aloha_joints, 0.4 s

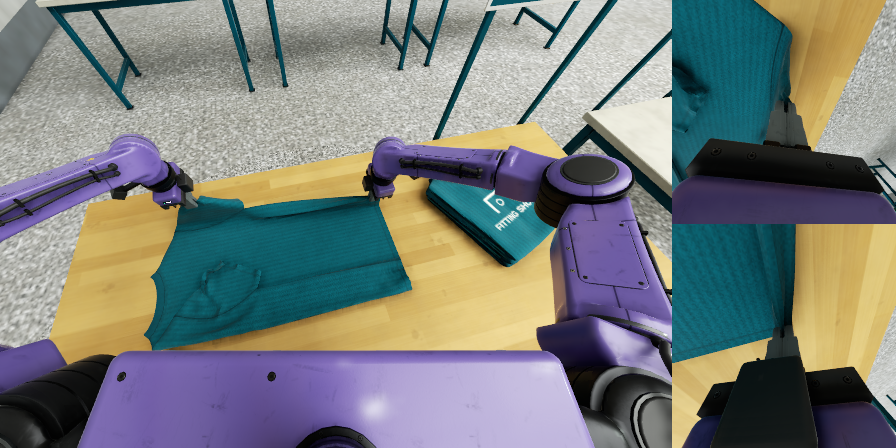R joints 90 27 66 82 -76 -68 -28, 583 -117 854, 18 4 -98, 95 24 19, 4. L joints 113 74 52 106 -74 -77 -21, 505 392 931, 19 5 -98, 95 24 19, 4. Torso joints 790. Base. Head 0 60. Camera 117 0 1489, 50 0 -87, 0 -100 0
[1.973, 1.284, 0.914, 1.848, -1.300, -1.352, -0.371, 0.04, 1.567, 0.477, 1.151, 1.425, -1.326, -1.193, -0.486, 0.04, 0.790, 0.000, 0.000, 0.000, -0.001, 1.048]

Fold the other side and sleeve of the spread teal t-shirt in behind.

[2.059, 1.553, 0.897, 2.179, -1.493, -1.459, -0.215, 0.01, 1.591, 0.589, 1.126, 1.639, -1.553, -1.107, -0.330, 0.01, 0.791, 0.000, 0.000, 0.000, 0.000, 1.048]
